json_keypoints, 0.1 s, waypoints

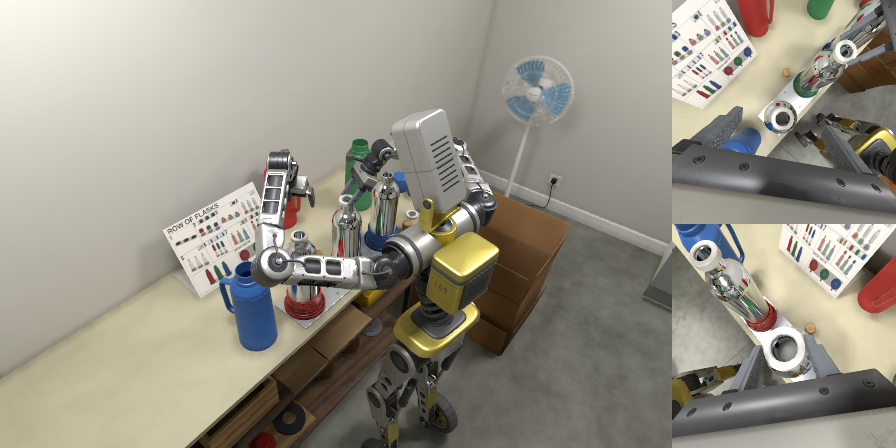R 436 -6 1155, 21 53 -82, 93 -36 0, 56. L 405 245 1279, 27 -32 -91, -77 -64 0, 110. Base. Camera -528 838 2106, 59 -49 -64, -63 -77 0
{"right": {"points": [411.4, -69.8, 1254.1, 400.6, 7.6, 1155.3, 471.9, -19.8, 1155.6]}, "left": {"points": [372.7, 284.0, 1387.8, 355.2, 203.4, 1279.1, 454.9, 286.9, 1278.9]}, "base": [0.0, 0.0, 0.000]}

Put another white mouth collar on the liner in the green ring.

{"right": {"points": [411.1, -70.3, 1245.0, 405.4, 5.9, 1146.7, 467.5, -17.9, 1147.1]}, "left": {"points": [372.8, 284.9, 1387.6, 355.2, 203.7, 1279.3, 455.0, 287.0, 1278.6]}}
